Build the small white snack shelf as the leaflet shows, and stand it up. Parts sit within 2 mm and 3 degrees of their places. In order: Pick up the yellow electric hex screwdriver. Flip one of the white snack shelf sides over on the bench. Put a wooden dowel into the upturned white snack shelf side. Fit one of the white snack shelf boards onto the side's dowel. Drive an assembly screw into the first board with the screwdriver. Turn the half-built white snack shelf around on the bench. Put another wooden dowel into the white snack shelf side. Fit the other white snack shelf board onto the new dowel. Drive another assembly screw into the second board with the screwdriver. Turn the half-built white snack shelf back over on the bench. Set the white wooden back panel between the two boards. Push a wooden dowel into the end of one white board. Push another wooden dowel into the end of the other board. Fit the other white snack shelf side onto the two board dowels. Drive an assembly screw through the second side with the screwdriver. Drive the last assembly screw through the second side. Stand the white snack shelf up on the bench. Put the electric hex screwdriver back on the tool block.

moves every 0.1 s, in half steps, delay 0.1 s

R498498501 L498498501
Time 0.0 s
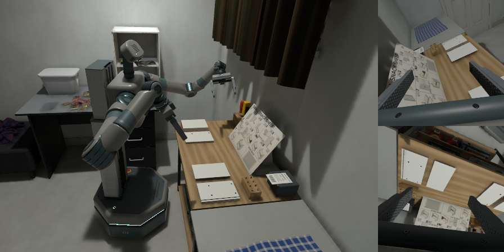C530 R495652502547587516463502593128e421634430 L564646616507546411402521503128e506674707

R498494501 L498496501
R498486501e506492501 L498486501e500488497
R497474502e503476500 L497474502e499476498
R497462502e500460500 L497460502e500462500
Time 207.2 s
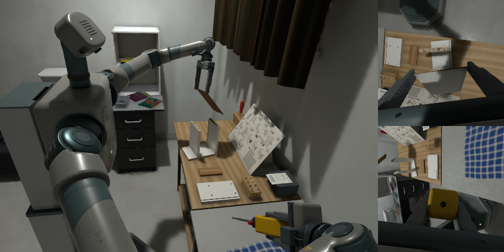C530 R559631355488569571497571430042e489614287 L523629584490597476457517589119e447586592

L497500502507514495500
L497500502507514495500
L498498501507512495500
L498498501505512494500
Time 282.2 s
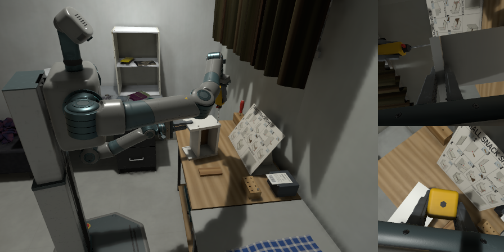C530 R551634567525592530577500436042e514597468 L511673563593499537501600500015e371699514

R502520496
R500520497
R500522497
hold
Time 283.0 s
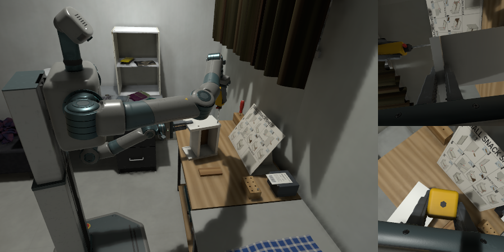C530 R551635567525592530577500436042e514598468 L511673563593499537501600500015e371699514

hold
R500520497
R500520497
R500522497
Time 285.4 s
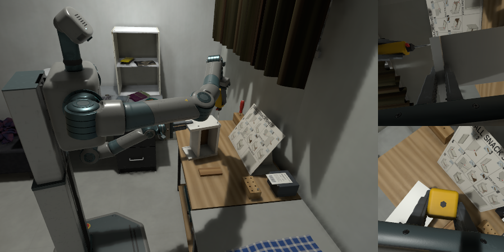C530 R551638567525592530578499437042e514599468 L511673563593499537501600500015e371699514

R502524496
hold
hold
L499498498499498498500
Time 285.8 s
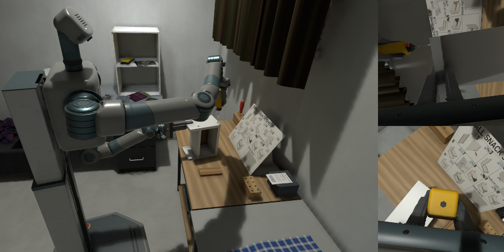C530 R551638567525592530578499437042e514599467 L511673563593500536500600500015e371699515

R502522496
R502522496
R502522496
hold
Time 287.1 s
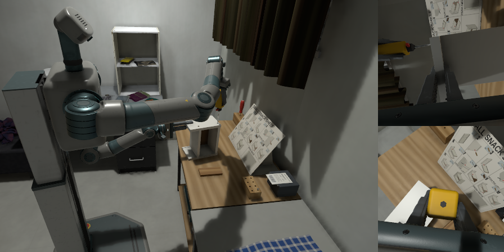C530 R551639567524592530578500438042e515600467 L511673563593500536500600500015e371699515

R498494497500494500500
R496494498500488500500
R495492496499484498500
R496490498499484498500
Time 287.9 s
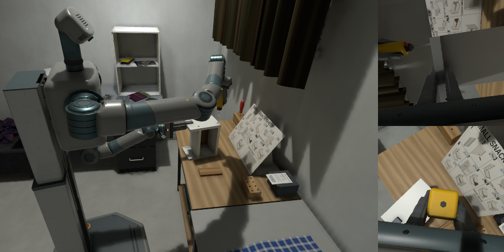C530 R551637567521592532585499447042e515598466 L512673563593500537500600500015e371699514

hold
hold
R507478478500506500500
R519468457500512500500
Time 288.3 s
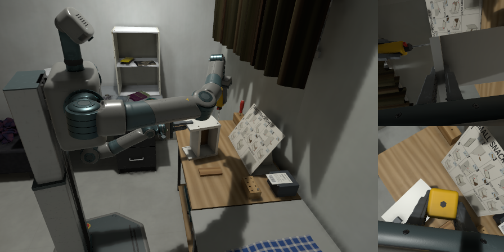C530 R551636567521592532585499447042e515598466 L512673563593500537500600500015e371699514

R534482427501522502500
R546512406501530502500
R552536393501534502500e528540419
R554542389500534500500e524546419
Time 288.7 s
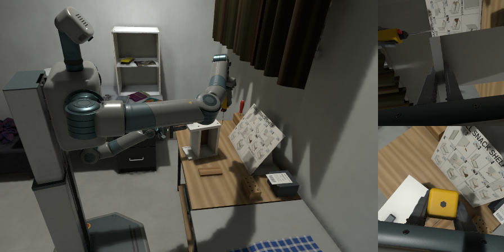C530 R559636551526592528574500433042e520599454 L512673563593500537500600500015e371699514

R554542389498534501500
R554542389498534501500
R554540389500536500500
R554542389500536500500
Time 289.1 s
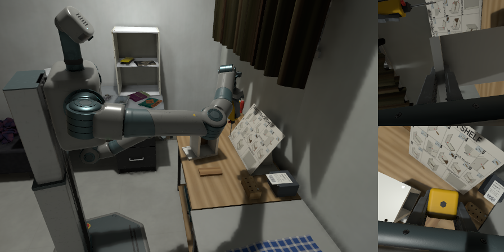C530 R568643534530593523560500420042e523605443 L512673563593500537500600500015e371698514

R552542390500534500500
R552542390500534500500e503532432
R552540390500536500500
R552540390500536500500
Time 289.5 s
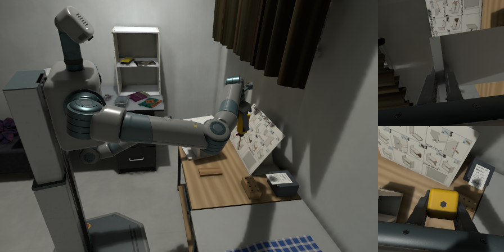C530 R580653512535592515539500408042e525612425 L512673563593500537500600500015e371698513

R552540390500536500500
R552540390500534500500
R551540388500534500500
R549542389499534498500e494524453
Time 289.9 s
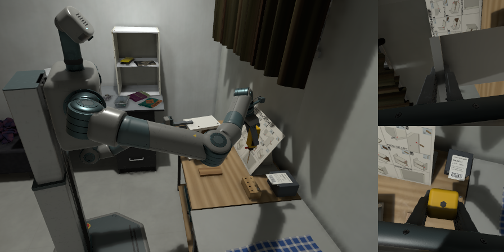C530 R588660494537593508521501402042e524614416 L512673563593500537500600500015e371698513

R549542392499534498500
R546546402500532500500
R533552428500524500500
R517560459
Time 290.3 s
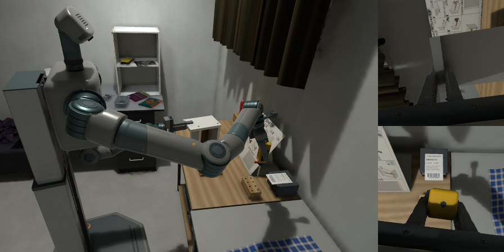C530 R598668475538593501500501400042e523618407 L512673563593500537500600500015e371698513

R504544485499506498500
hold
hold
hold
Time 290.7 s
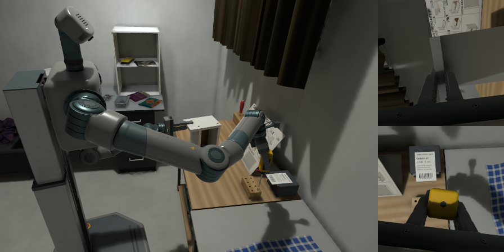C530 R599676472538593499496500400042e522622406 L512673563593500537500600500015e371698513

R496496501
hold
R497496502
R495496503
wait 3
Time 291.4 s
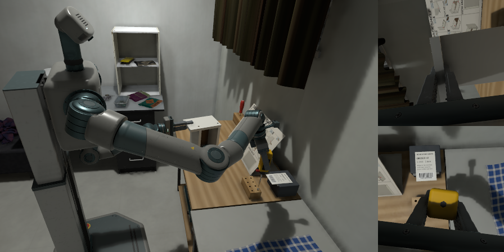C530 R599676472538593499496500400042e522622406 L512673563593500537500600500015e371698513

R498504501
R500512503
R498512501
R497506502
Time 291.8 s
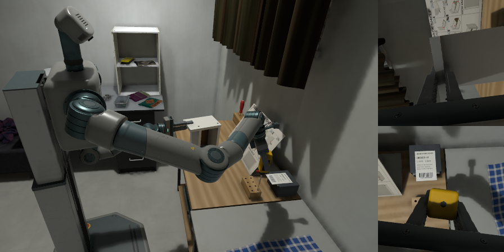C530 R599678472538593499496500400042e522622406 L512673563593500537500600500015e371698513

R497504502
R497508502
R496512501
R496512501
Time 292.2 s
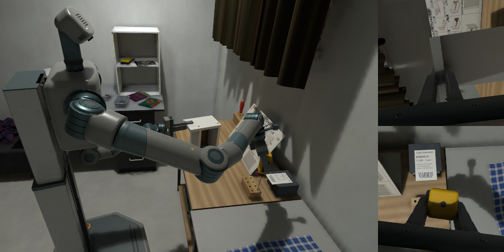C530 R599680473538593499496500400042e522623406 L512673563593500537500600500015e371698513

R497510500
hold
hold
R496500501
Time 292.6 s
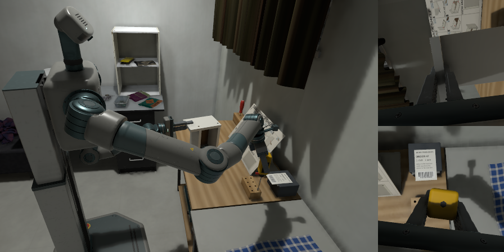C530 R599681473538592499496500400042e521624406 L512673563593500537500600500015e371698513

R496476501
R497448500
R498420501e510468503
R493410505500498500500e510466508
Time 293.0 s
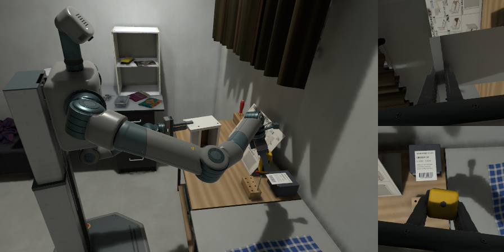C530 R599676472538592499496500400042e522622406 L512673563593500537500600500015e371698513

R477412523500492500500
R458412544499486498500
R438416565499478498500
R426420579500474500500
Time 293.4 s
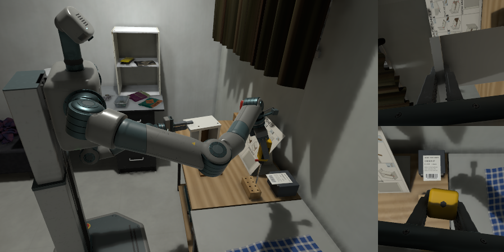C530 R595661477538592501502500400042e523616406 L512673563593500537500600500015e371698513

R419426586498472501500
R416430589500470500500
R414434590500470500500e506480547
R412438591501470502500
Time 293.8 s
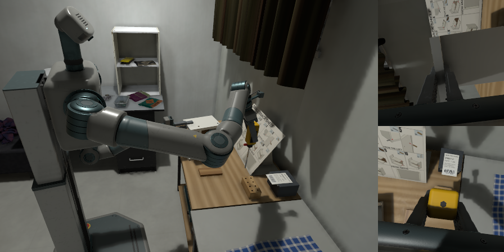C530 R581649492538592507519500402042e525611411 L512673563593500537500600500015e371698513

R412442594501470502500
R412446594500468500500
R410448595500468500500
R409450593500468500500e502454562
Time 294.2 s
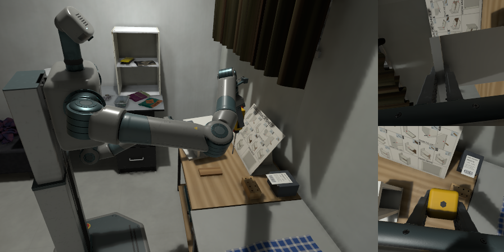C530 R566639509536592515538500407042e526607420 L512673563593500537500600500015e371698513

R409452596500468500500e499454562
R409452596500468500500
R408454594500468500500
R409454593500468500500
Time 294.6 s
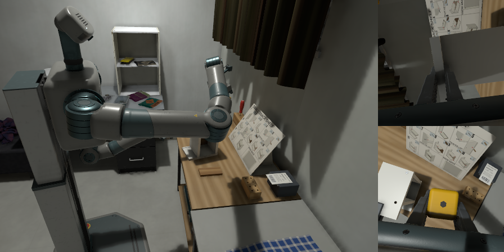C530 R550631526532592521555500417042e526600432 L512673563593500537500600500015e371698513

R409454593500468500500
R409454593500468500500
R409452593500468500500e477474585
R411456589501470502500
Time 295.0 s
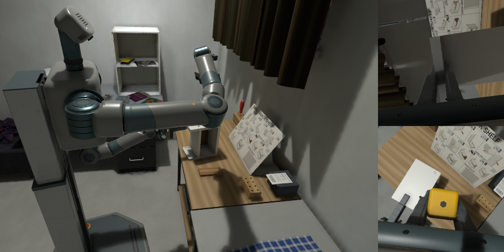C530 R534623543527592526571499429042e523594446 L512673563593500537500600500015e371698513

R429484569501476502500
R450516547502482499500
R475526523
hold
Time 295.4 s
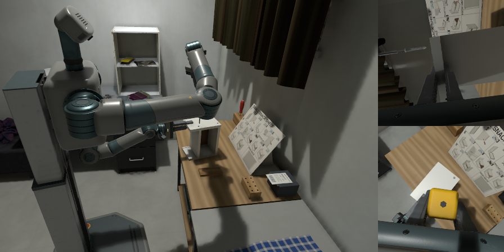C530 R522622555523593530580500440042e519591457 L512673563593500537500600500015e371698513

hold
hold
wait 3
R499496496
hold
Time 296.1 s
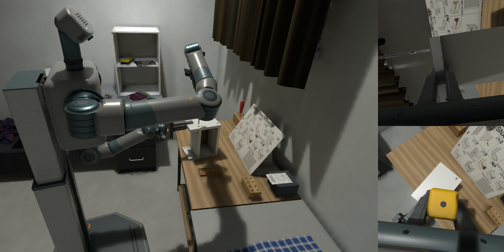C530 R522623556523592531581500441042e519593458 L512673563593500537500600500015e371698513

hold
hold
hold
R496500498
R496504498
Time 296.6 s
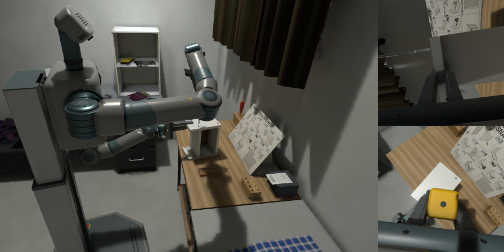C530 R522623556523592531581500441042e519593458 L512673563593500537500600500015e371698513

R498506497
hold
R498504497
R496508498
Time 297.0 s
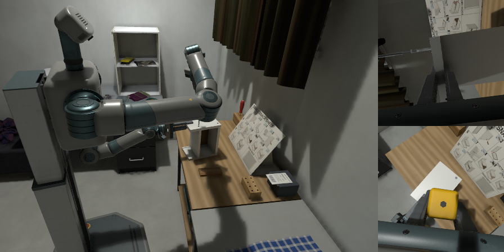C530 R522625555523592531581500441042e519594457 L512673563593500537500600500015e371698513

R497514500
R497516500
R497516500
R498514497
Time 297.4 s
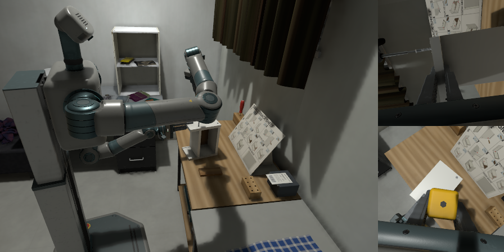C530 R522628555523592531581500441042e519596457 L512673563593500537500600500015e371698513

R498508497
hold
hold
hold
R499500498
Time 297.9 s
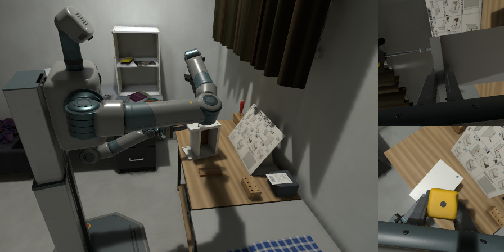C530 R522630555523592531581500441042e520597456 L512673563593500537500600500015e371698513

R499504498
R499510498
R497512500
R496516498
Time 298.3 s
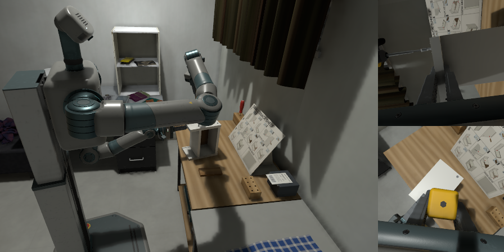C530 R522631555523592531581500441042e520597456 L511673563593500537500600500015e371698513

R496518498498500501500
R499520498
hold
hold
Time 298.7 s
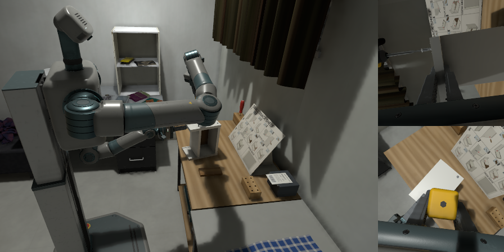C530 R522631555523592531581499441042e520598456 L511673563593500537500600500015e371698513

R499520498
R499520498
R499520498
hold
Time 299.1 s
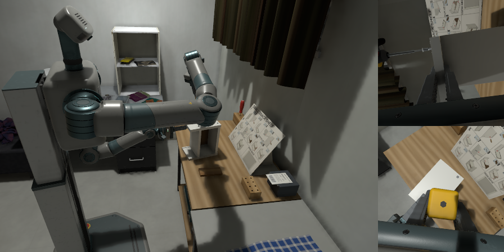C530 R522631555523592531581499442042e520598456 L511673563593500537500600500015e371698513

R497520500
hold
R497518500
R499518498
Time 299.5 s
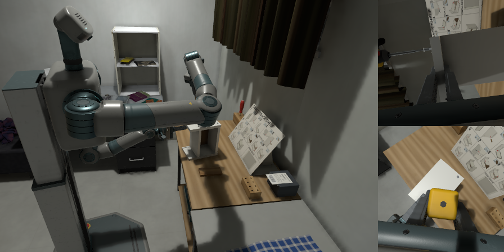C530 R522632555523592531581499442042e520598456 L511673563593500537500600500015e371698513

R499518498
R499520498
hold
hold
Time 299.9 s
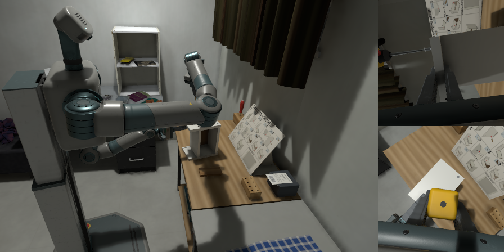C530 R522633555523592531582499442042e520599456 L511673563593500537500600500015e371698514

R498520497
R498518497500504503500
R498518497
R497520500
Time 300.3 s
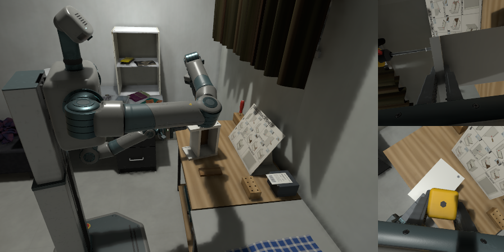C530 R522633555523592532582500442042e520599455 L511673563593500537500600500015e371698514

hold
R497518500
R497518500
R499518498
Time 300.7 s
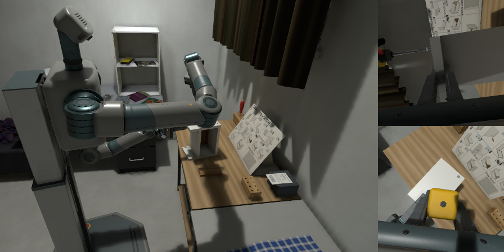C530 R522634555523592531582499442042e520599455 L511673563593500537500600500015e371698514

R499520498
hold
hold
R497518500
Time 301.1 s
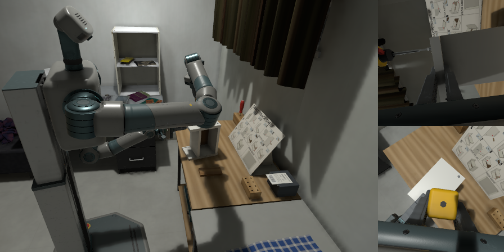C530 R522634555523592532582500443042e520600455 L511673563593500537500600500015e371698514

R497518500
R497518500
R499518498
R499518498
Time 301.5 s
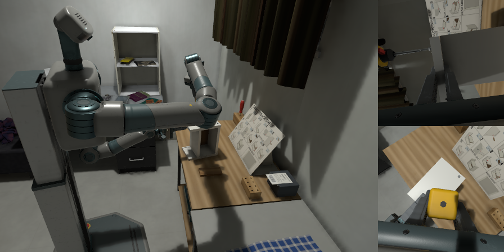C530 R522635555523592531582499443042e520600455 L512673563593500537500600500015e371698514

R499518498
R499518498
R497518500
R497518500
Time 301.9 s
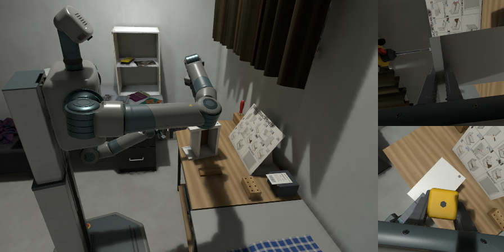C530 R522636555522592532582500443042e520600455 L512673563593500536500600500015e371698515

R497518500
R499520498
hold
R499520498
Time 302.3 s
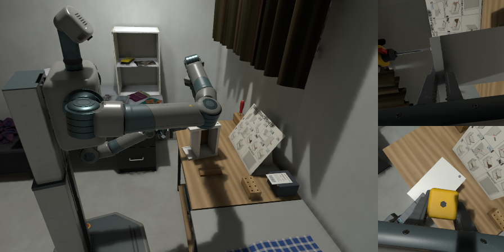C530 R522636555522592531582499443042e520601455 L512673563593500536500600500015e371698515

hold
hold
R499518498
R499520498
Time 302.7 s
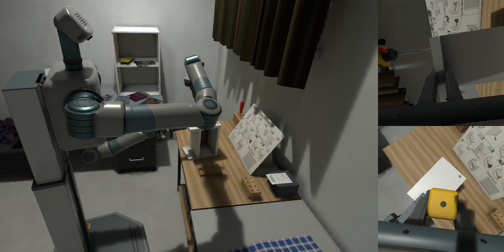C530 R522637555522592532582499443042e520601455 L512673563593500536500600500015e371698515

hold
hold
R497520500
hold
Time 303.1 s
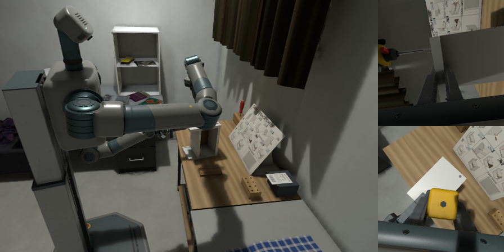C530 R522637555522592532583499444042e520601455 L512673563593500536500600500015e371698516

hold
R499520498
hold
R499520498
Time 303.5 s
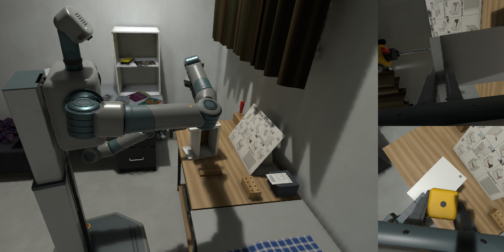C530 R522638555522592532583499444042e520602455 L512673563593500536500600500015e371698516

hold
hold
R499520498
R499520498
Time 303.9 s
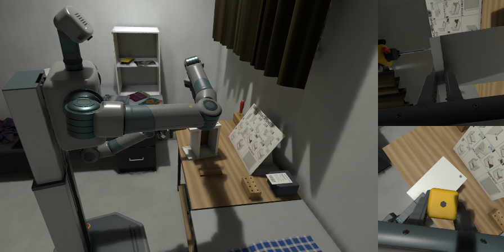C530 R522638555522592532583499444042e520602455 L512673563593500535500600500015e371698516

R499520498
hold
R499520498
hold
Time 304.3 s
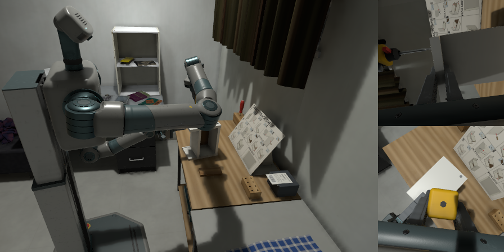C530 R522638555522592532583499444042e520602454 L512673563594500535500600500015e371698516

R499520498
hold
hold
R500522500
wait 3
R499508498
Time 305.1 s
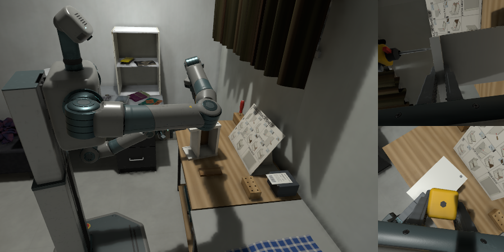C530 R522639555522592532583499444042e520602455 L512673563594500535500600500015e371698516

R499496498501508502500
R497494500501502502500
R497494500501496502500
R496492501500490500500
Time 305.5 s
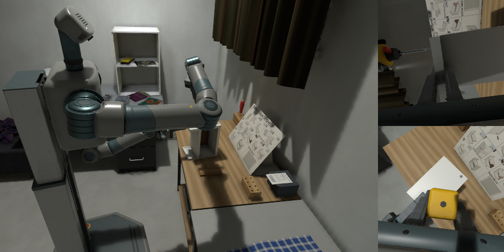C530 R522639555521593531583500445042e520602454 L512673563594500535500600500015e370698516

R494490499500484500500
R494490499501484502500
R494488499501486502500
R494488499501490502500
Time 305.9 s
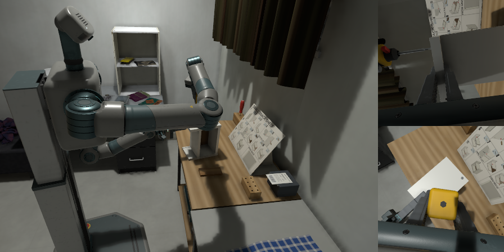C530 R522638556518592533588500453042e520601453 L512673563593500537500600500015e371698514

R496484498
hold
hold
hold
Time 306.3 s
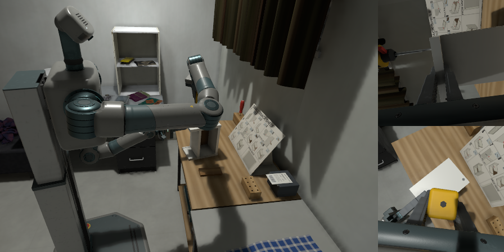C530 R521636556517592534589500455042e521600453 L512673563593500537500600500015e371698514

R502472479500504503500
R508452453502508506500
R516456418504512512500e520498432
R521480390504516517500e523522403
